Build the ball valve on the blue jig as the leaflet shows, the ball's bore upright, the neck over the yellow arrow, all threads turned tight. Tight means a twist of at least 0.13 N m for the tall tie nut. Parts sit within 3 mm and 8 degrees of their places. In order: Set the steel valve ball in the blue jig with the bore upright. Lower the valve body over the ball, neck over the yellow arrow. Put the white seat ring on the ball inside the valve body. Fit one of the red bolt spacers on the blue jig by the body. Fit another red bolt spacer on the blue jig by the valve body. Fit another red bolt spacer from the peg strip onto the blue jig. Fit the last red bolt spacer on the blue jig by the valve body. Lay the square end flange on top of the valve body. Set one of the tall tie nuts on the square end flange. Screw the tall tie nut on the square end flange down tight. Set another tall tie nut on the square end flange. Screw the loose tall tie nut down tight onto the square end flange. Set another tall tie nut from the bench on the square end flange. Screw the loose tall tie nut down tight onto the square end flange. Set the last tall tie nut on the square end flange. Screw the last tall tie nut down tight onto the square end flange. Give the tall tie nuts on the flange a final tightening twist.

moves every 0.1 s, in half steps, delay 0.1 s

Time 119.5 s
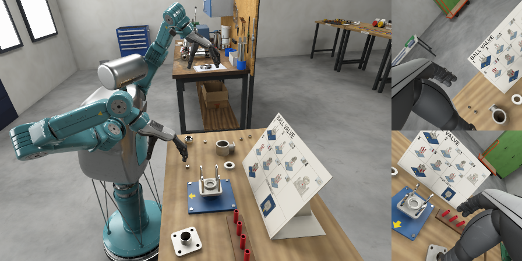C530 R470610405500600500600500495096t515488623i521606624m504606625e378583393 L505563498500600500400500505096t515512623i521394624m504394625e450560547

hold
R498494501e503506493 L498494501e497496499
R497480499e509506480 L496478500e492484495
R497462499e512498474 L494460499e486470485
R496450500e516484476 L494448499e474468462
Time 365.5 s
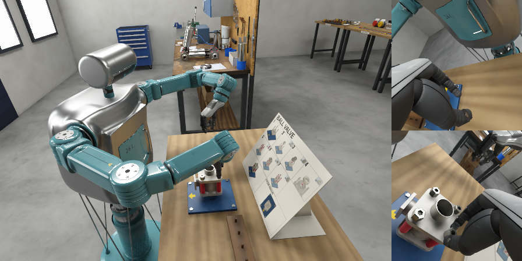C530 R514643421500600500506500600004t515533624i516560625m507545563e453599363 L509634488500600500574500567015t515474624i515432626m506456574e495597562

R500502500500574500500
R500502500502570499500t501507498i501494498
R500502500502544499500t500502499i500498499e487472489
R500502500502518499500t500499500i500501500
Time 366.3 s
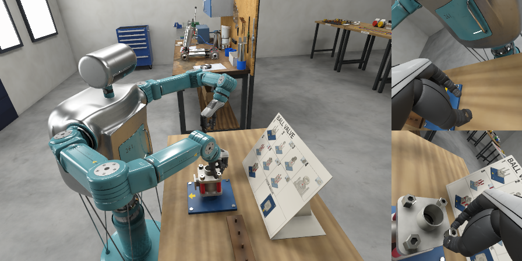C530 R514644421500600500567500574008t515531624i515563625m507545563e445592355 L508634488500600500574500567015t515474624i515432626m506456574e495597562

Rt500494500i500506500
Rm500499507
Rm500499504
Ri500501500m500500506
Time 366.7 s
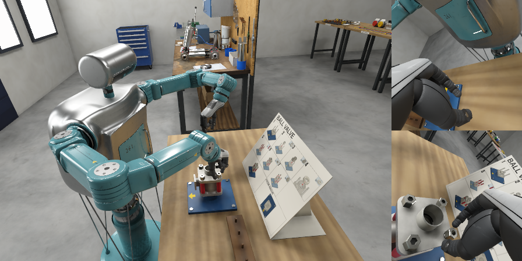C530 R514644421500600500567500575016t515525624i515569625m507544567e445592355 L508634488500600500574500567015t515474624i515432626m506456574e495597562

Rm500500502
Rm500500502
Rm500500502
hold
Rm500500502
R496500495m499500502
R489500489
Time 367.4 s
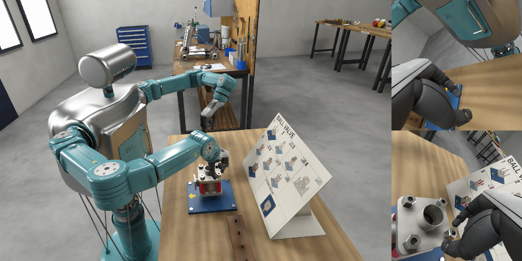C530 R514644421500600500567500575017t515525624i515569625m507544572e445592355 L508634488500600500574500567015t515474624i515432626m506456574e495597562

R488500478m500500501
R496500472
R492502465
R475500455i500494499
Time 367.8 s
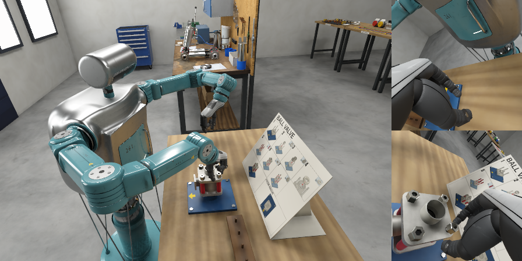C530 R512643418501600500567499575019t515525624i515574626m506544574e442592353 L508634489500600500574500567015t515474624i515432626m506456574e495597562

R457498472i501490499
R448498514i502488499
R473500545i501496500
R514506552i500501500e535490528
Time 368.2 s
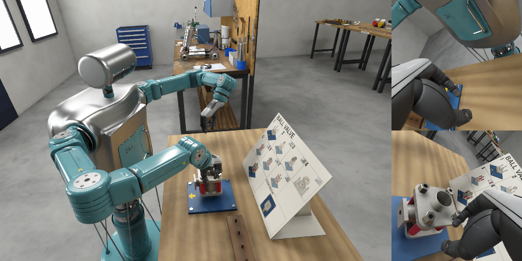C530 R505643414501600500567499574016t515525624i515568625m506544574e436592348 L508634488500600500574500567015t515474624i515432626m506456574e495597562

R538506533
R540502503i499502500
R528500482
R517500470
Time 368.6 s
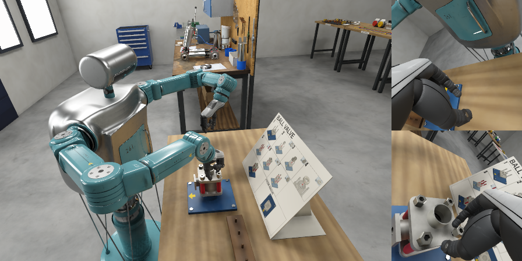C530 R510644420500600500567500575016t515525624i516568625m506544574e443592353 L509634489500600500574500567015t515474624i515432626m506456574e495597562

R499500461
R476498451
R457498471i501491499
R447498513i502489499
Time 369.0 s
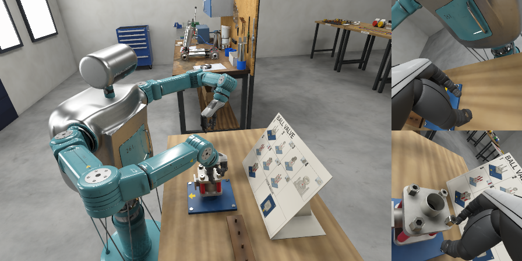C530 R511643413501600500567499574020t515525624i513577626m507544574e439593350 L509634489500600500574500567015t515474624i515432626m506456574e495597562

R472500543e506486507
R512504551i500500501
R536506533i500502500
R540504503i500502500
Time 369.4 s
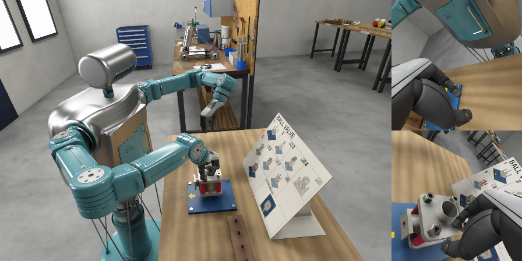C530 R506643419501600500567500575016t515524624i515567625m507544574e439591350 L508634489500600500574500567015t515474624i515432626m506456574e495597562

R530500479
R517500470
R499500461
R476498453i500495499
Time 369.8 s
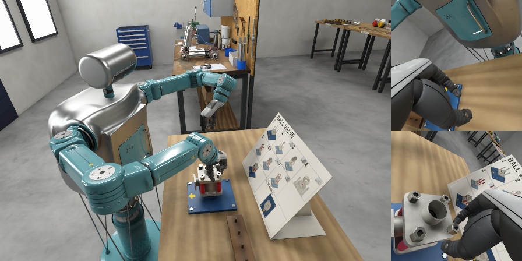C530 R512644419500600500566500575018t515525624i515573626m507544574e443593353 L508634489500600500574500567015t515474624i515432626m506456574e495597562

R457498471i500491499
R447498513i502488499e477490484
R471500543e504482505
R512504551i500499500e532490526
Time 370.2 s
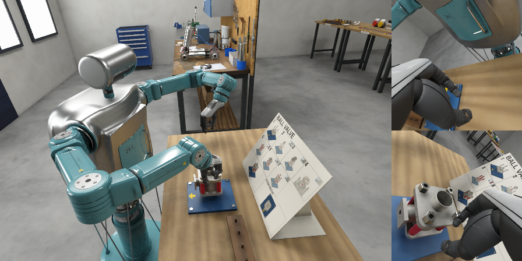C530 R505643414501600500567499574016t515525624i515569625m507544574e436592348 L508634488500600500574500567015t515474624i515432626m506456574e495597562

R536506533i500502500
R540504503
R530500479
R517500470
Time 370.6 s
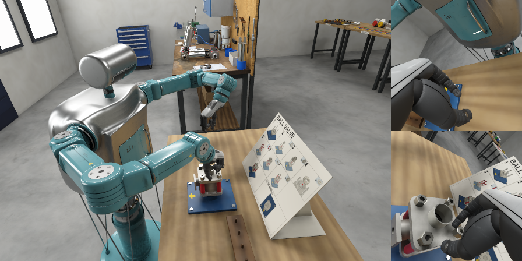C530 R509644421500600500567500575016t515525624i515568625m507544574e443592353 L509634489500600500574500567015t515474624i515432626m506456574e495597562

R499500461
R476498453
R457498471i500491499
R446498513i502488499
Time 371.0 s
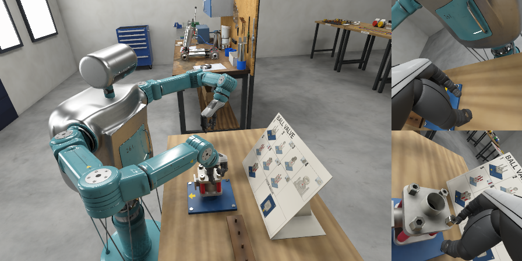C530 R511644413501600500567499574021t515525624i514578626m507544574e440593350 L509634489500600500574500567015t515474624i515432626m506456574e495597562

R471500543
R512504551i500499500e532490526
R538506533i500502500
R540502503
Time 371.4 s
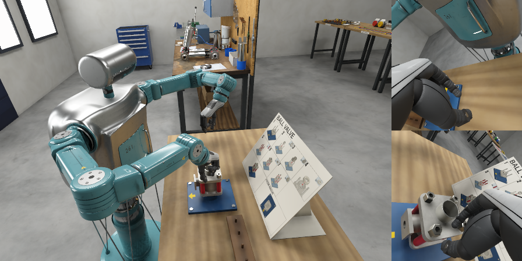C530 R506644419501600500567500574015t515524624i515566625m507544574e440592350 L508634489500600500574500567015t515474624i515432626m506456574e495597562

R528500480
R517500470
R499500461
R476498451i499495500
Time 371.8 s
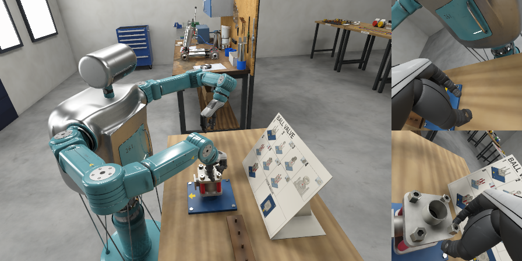C530 R512644418500600500566500575019t515525624i516573626m506544574e443593353 L508634489500600500574500567015t515474624i515432626m506456574e495597562

R457498471i500491499
R447498513i502488499e477488484
R471500543i501495499
R512504551i500501500
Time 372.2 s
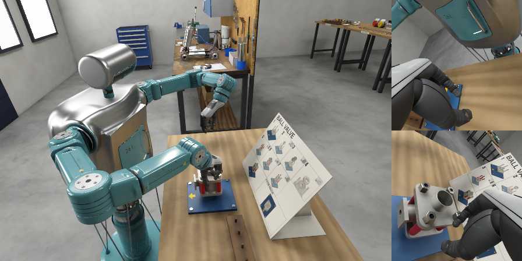C530 R507644413501600500567499574017t515525624i515569625m507544574e437593348 L508634488500600500574500567015t515474624i515432626m506456574e495597562

R536506533
R540504503
R530500479
R518498468
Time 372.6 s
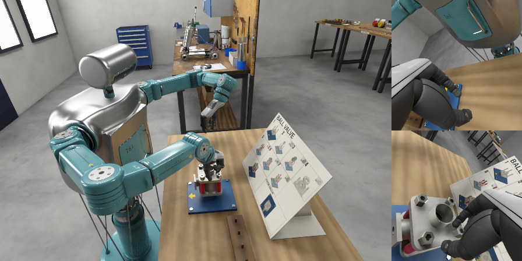C530 R510645421500600500567500575016t515525624i515569625m507544574e443593353 L509634489500600500574500567015t515474624i515432626m506456574e495597562

R499500461
R475500453i500495499
R457498472i501491499e460492469
R447498513i502489499
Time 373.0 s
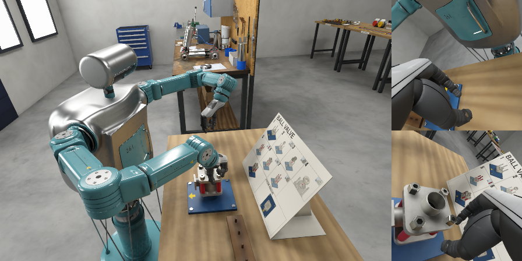C530 R512644415501600500567499575020t515525624i514577626m507544574e439594350 L509634489500600500574500567015t515474624i515432626m506456574e495597562

R471498543i501495500
R512504551i500500501
R538506533i500502500
R540504503
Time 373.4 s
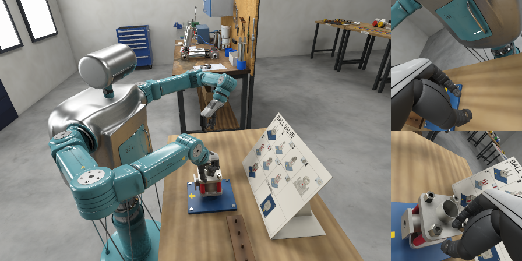C530 R506644419501600500567500574015t515525624i515567625m507544574e440592350 L508634489500600500574500567015t515474624i515432626m506456574e495597562

R530500479
R517500470
R499500461i499498500
R476498453
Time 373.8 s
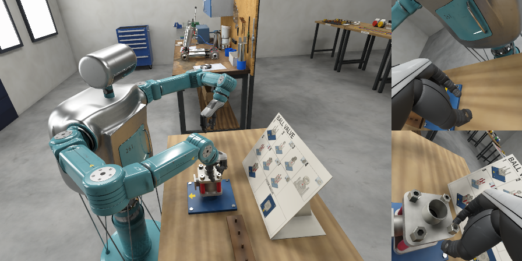C530 R512645419500600500566500575018t515525624i516572626m507544574e443594353 L508634489500600500574500567015t515474624i515432626m506456574e495597562

R457498471i500491499e460494469
R447498513i502489499e474486482
R471498545e506486507
R516502558i501500500e538492531
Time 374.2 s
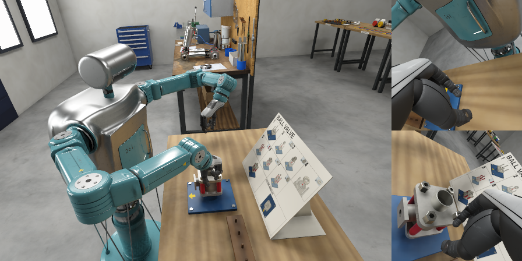C530 R505644414501600500567499574016t515525624i515569625m507544574e437593348 L508634488500600500574500567015t515474624i515432626m506456574e495597562

R545504542i500502500
R550504515
R536500496
R517500495
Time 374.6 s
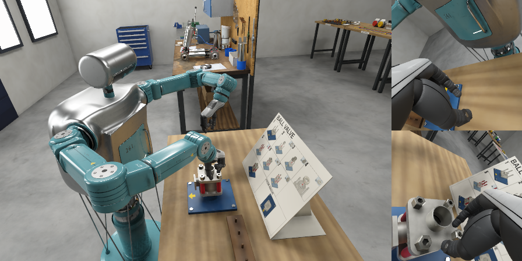C530 R511645422500600500567500575016t515525624i516568625m507544574e444592354 L509634489500600500574500567015t515474624i515432626m506456574e495597562

hold
hold
R499500498
R498500499
R477500500
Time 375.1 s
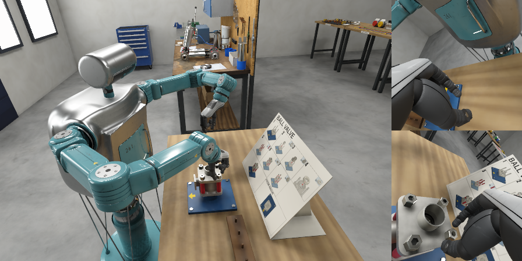C530 R514645421500600500567500575016t515525624i515569625m507544574e445593355 L508634489500600500574500567015t515474624i515432626m506456574e495597562

R463502500
R483502490
R514500482
R522500475
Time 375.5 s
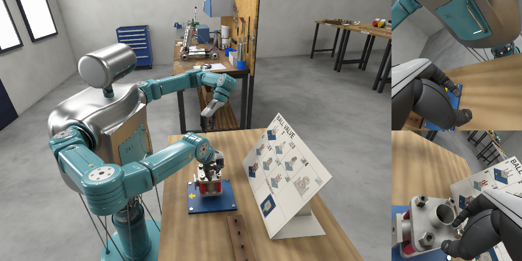C530 R509645421501600500567500575016t515525624i515569625m507544574e442593352 L508634488500600500574500567015t515474624i515432626m506456574e495597562

R513500465
R488500456
R465498458i500493499e460494468
R452498492i501488499
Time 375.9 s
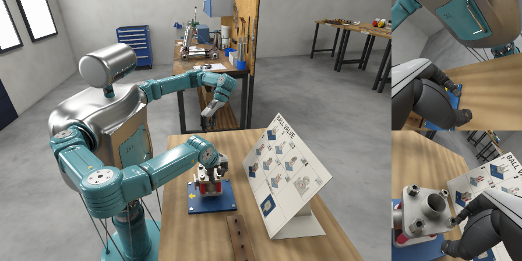C530 R512645415501600500567499574021t515525624i514578626m507544574e441594351 L509634489500600500574500567015t515474624i515432626m506456574e495597562

R455498533i502490499
R493500550i501498500
R529504546i500502500
R543504519
